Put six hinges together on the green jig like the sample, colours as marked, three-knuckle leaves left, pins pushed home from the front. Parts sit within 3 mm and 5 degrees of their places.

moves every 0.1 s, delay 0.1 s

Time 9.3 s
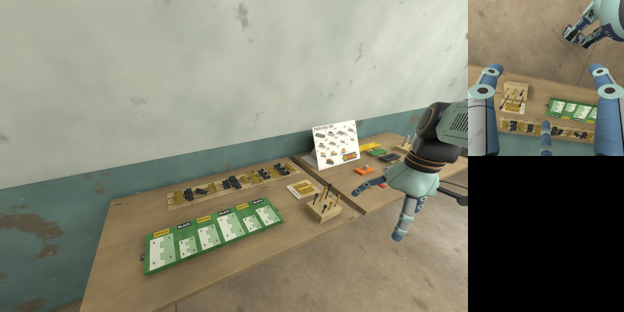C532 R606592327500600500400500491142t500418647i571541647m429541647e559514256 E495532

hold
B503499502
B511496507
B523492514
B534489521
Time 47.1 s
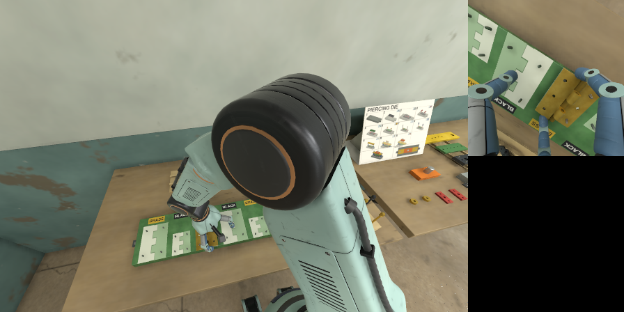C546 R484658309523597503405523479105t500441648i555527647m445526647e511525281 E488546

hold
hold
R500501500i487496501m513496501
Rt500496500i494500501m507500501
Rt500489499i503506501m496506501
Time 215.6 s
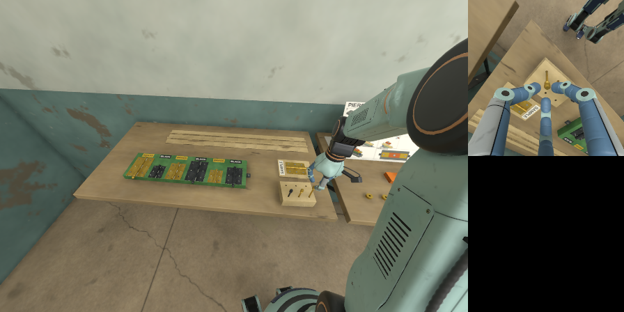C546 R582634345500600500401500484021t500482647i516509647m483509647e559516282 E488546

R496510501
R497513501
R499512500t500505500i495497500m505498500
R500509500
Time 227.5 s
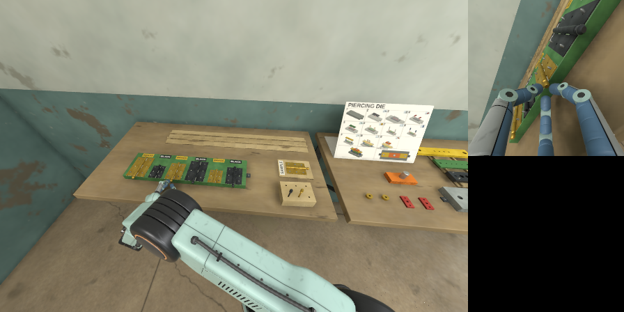C546 R424661360510523597498597478010t500487647i511507647m488507647e469579282 E488546

Rt500506500i495497500m505498500
Rt500506500i495497500m505497500
Rt500506500i495497500m505497500
Rt500502499i498498499m502499499
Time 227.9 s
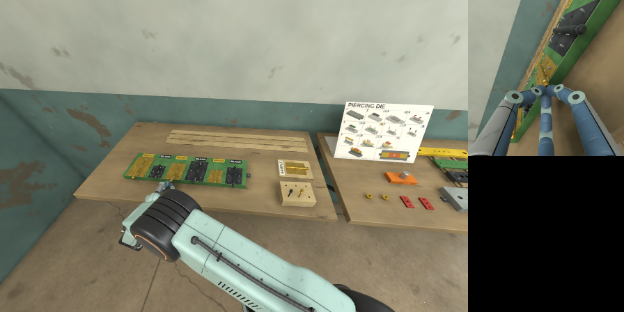C546 R424661360510523597498597478000t500493648i507505648m492505648e469579282 E488546

R500501500t500505497i493495496m506496496
Rt500506497m507496496
R501501500i493495496
R501501500
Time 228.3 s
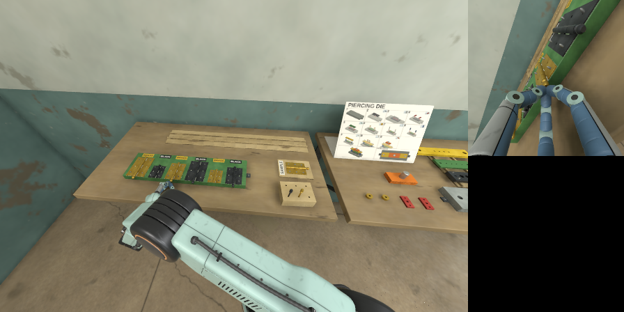C546 R424661360510523597498597478000t500493647i506504648m493504647e469579282 E488546

hold
R500501500
R500501503
R501500506i493496496
R501500507
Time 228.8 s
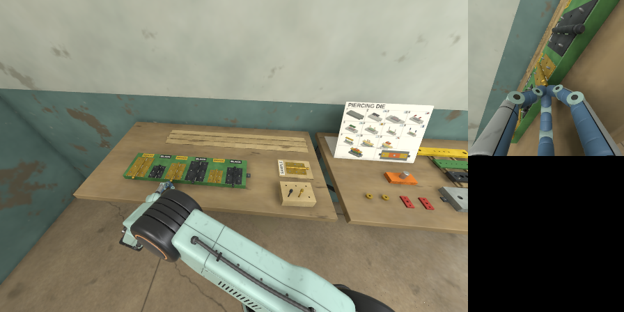C546 R424662361510523597498597478000t500493647i506504648m493504647e470580283 E488546

R501500506t500505497
R501501505
R501500505t500507496i491494494m509495495
Ri491494495
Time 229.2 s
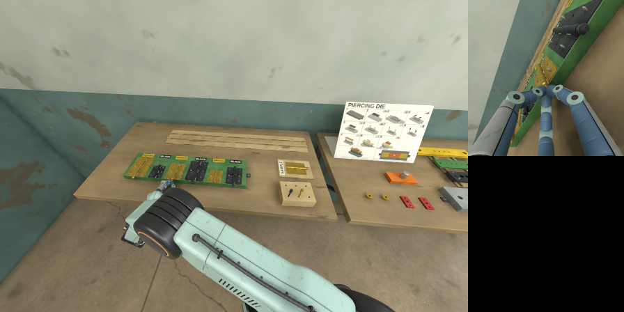C546 R425662363510523597498597477000t500494647i506504647m493504647e470580284 E488546

Rt500508497
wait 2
Ri490493495
hold
R500501504t500507496m508494495
R500501502t500502497i495496496m504497496
R499500499t500493499i504501498m496501499
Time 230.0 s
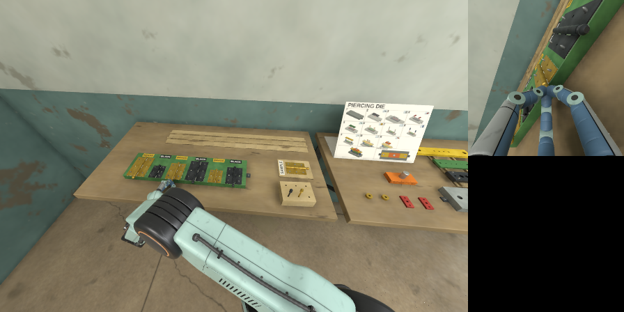C546 R425662363510523597498597477000t500494647i506505648m493504647e470580284 E488546

R499499496t500488500i510505499m491505500
R499499493t500489500i510505500m491505500
R500499493
R500498494t500497500
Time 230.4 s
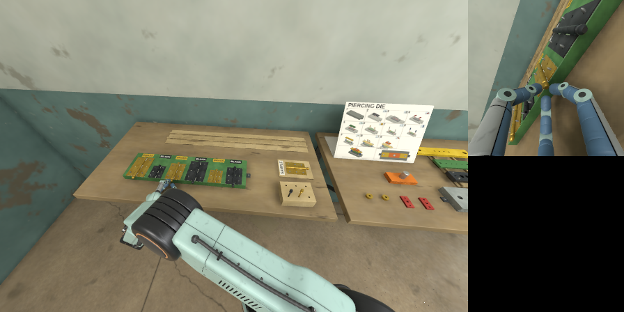C546 R424661360510523597498597478019t500482646i515509647m485509646e469579283 E488546

R499498496
R499499497
hold
hold
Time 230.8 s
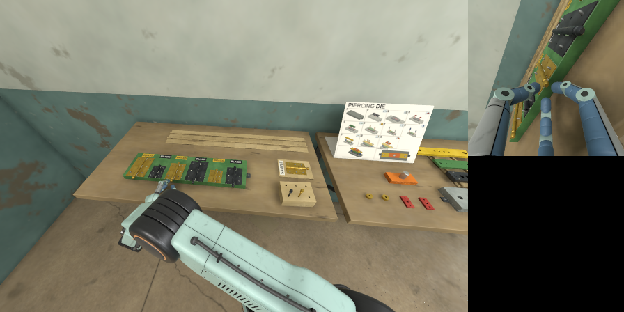C546 R424661359510523597498597478021t500481647i516509647m484509646e469578282 E488546

hold
R500495498
R502490496
R508483494499502499500
R516477492496506498500
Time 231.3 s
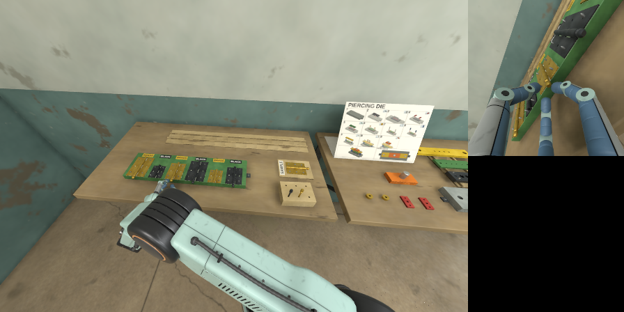C546 R425658358510523597498597477021t500481647i516509647m484509646e470574281 E488546

R530476492491513497500
R544479492487519496500
R555484494482525496500
R559489497479528497500
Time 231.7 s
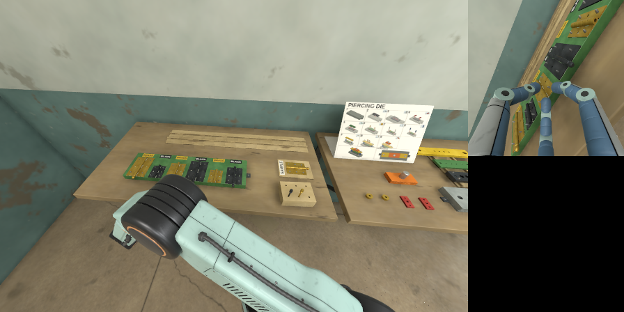C546 R440649354531535588496593464021t500481647i516509647m484509646e476560282 E488546

R561492498477530500500
R562493498476531504500
R563493498476532508500
R563493499477532512500
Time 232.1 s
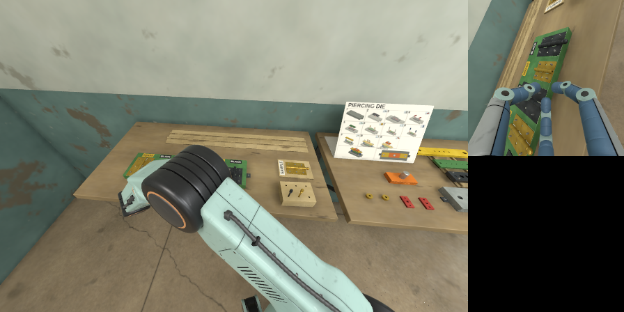C546 R468646352561561552473577442021t500481647i516509647m484509646e489549290 E488546

R563493499480531516500
R565493499484530519500
R565493498488529521500
R565493498492528522500
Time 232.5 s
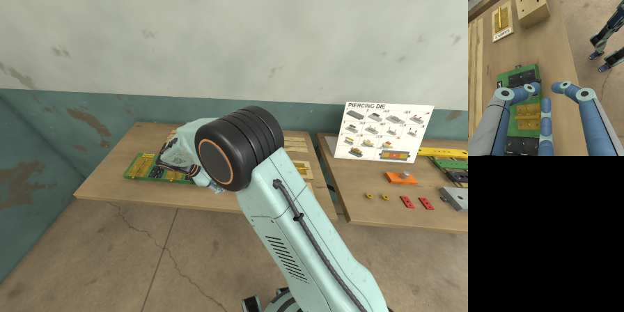C546 R495644350555583506432549446021t500481647i516509647m484509646e511536297 E488546

R566493497497527522500
R567493497502526522500
R564493496505523519500
R565493495507522517500
